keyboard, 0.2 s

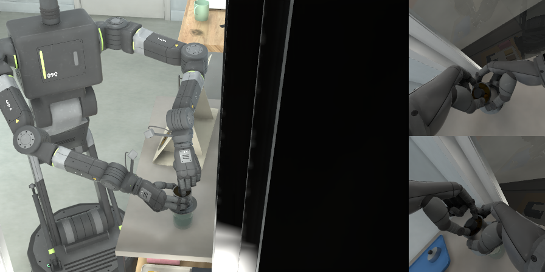R -40 1180 1274, 86 34 38, 40 0 -92, 52, tips 15 14 124, 24 81 125, 7 82 125, -10 43 56, -22 42 51. L -40 1154 1273, 0 100 2, -24 -2 97, 14, tips 16 -27 125, 15 -67 125, 6 -44 71, -9 -40 64, -21 -40 57. Base. Camera 1311, 2 60 80, 100 -3 0

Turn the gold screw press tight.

R> x15 L> x14 thumb -2 -14 -5 index 2 14 -5
